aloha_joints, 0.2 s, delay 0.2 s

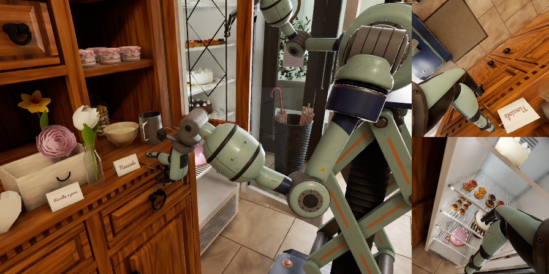R joints 84 23 -35 92 46 -117 37, 605 -179 1282, 0 0 -100, 100 0 0, 96, tips 15 -12 123, 21 106 124, 4 106 125, -13 107 122. L joints 9 20 24 112 25 -97 163, 528 463 925, 93 -1 -38, 38 -5 92, 45, tips 15 3 125, 15 -69 125, 6 -43 74, -10 -40 66. Torso joints 452. Camera 22 911 1296, 54 -75 -38, -82 -57 -3
[0.160, 0.341, 0.425, 1.953, 0.433, -1.686, 2.851, 0.47, 0.015, 0.003, 0.125, 0.015, -0.069, 0.125, 0.006, -0.043, 0.074, -0.010, -0.040, 0.066, 1.468, 0.410, -0.607, 1.604, 0.797, -2.049, 0.645, 1.00, 0.015, -0.012, 0.123, 0.021, 0.106, 0.124, 0.004, 0.106, 0.125, -0.013, 0.107, 0.122, 0.452]

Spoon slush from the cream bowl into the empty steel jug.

[0.115, 0.285, 0.487, 1.993, 0.475, -1.573, 2.830, 0.37, 0.015, -0.005, 0.124, 0.015, -0.066, 0.126, 0.006, -0.043, 0.075, -0.010, -0.040, 0.067, 1.468, 0.410, -0.607, 1.604, 0.797, -2.049, 0.645, 1.00, 0.015, -0.012, 0.123, 0.021, 0.106, 0.124, 0.004, 0.106, 0.125, -0.013, 0.107, 0.122, 0.452]
